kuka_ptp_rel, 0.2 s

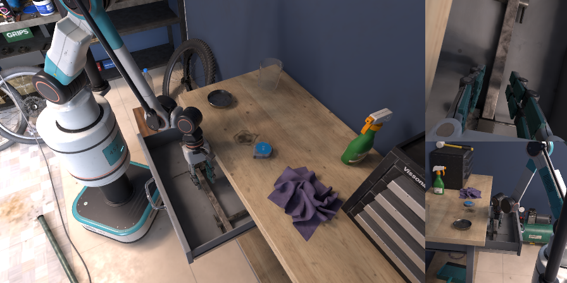R joints 1 39 160 -14 75 45, 588 -66 47, 25 -24 -94, -70 -72 0, 46. Torso joints 20. Camera 783 -531 873, -21 61 -77, 95 32 -1

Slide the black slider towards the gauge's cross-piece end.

PTP_REL {A1 -1.92, A2 -3.79, A3 -0.78, A4 -0.48, A5 0.49, A6 1.92}
